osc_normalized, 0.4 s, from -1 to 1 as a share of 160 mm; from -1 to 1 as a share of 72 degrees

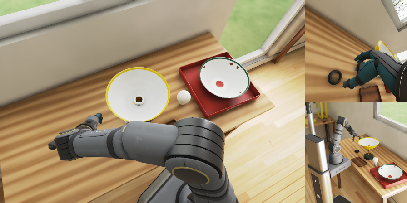R 474 86 144, -3 3 -100, 62 -78 -4, 66, tips 13 0 105, 20 79 105, 5 79 105. Base. Camera 180 107 797, 32 -34 -88, -71 -70 1

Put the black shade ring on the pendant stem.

[0.002, 0.005, -0.259, -0.009, -0.010, 0.013, -0.64, 0.000, 0.000, 0.000, 0.000, 0.000, 0.000, 0.000, 0.000, 0.000, 0.000, 0.000, 0.000]
